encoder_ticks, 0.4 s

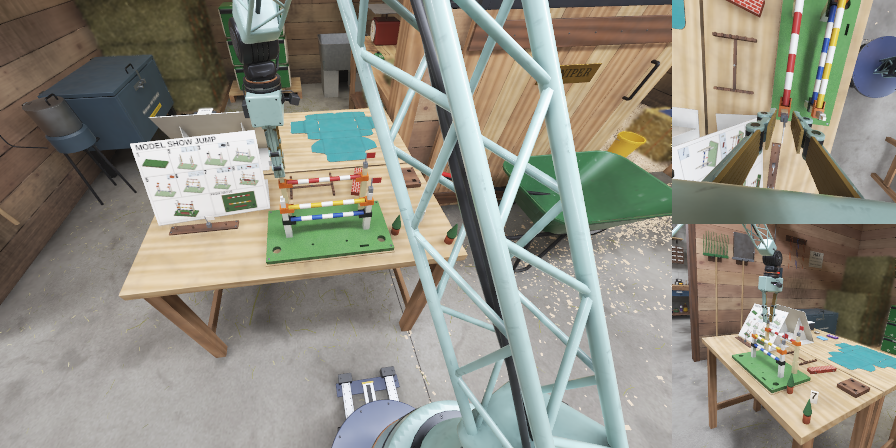R joints -31 37 91 0 52 -69, 737 419 256, 0 0 -100, -99 -17 0, 30. Torso joints 146. Base. Camera 59 213 754, 66 2 -75, 4 -100 0
1699,2466,3087,2049,2641,1261,30,146,0,0,2048

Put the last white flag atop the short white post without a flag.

1699,2442,3061,2049,2691,1262,30,146,0,0,2048
